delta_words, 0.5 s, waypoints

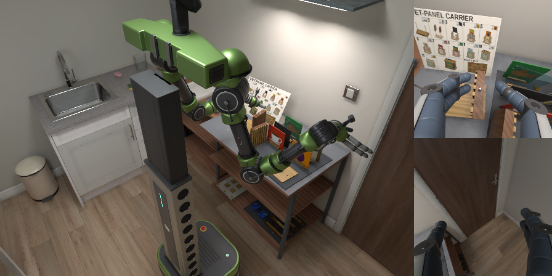R 581 771 910, 86 50 5, 5 0 -100, 126, tips 0 -75 146, 12 74 147, -12 74 147. L 319 1077 1667, 53 64 55, 71 1 -71, 42, tips 0 30 145, 12 -29 147, -12 -29 147. Base. Camera 1331, -2 63 78, 100 4 0

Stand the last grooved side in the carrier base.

R right 0 tipaway 0 L left 18 down 39 near 104 cw 15 open 1t500500500i500499500m500499500
